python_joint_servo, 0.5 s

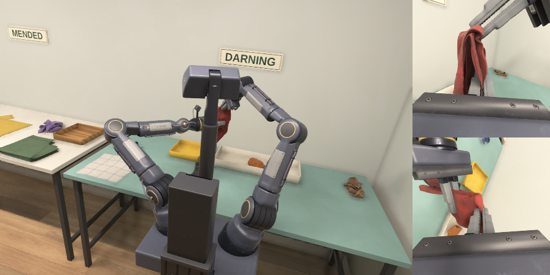R joints -20 22 37 66 -35 65 -78, 488 64 483, 57 47 -68, 52 43 74, 5. L joints 67 37 101 117 161 0 148, 483 59 397, 64 -77 0, -77 -64 0, 4. Torso joints 458. Base. Camera -789 -181 861, 89 22 -40, 28 -96 8
right.servo_j([-0.356, 0.381, 0.647, 1.157, -0.604, 1.135, -1.368])
right.gripper.move(0.005)
left.servo_j([1.170, 0.644, 1.769, 2.050, 2.804, -0.001, 2.589])
left.gripper.move(0.004)
torso.move(0.458)
base.move(0.000, 0.000, 0.000)

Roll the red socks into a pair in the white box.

right.servo_j([-0.370, 0.418, 0.634, 1.158, -0.632, 1.093, -1.351])
left.servo_j([1.173, 0.646, 1.771, 2.052, 2.803, -0.001, 2.589])
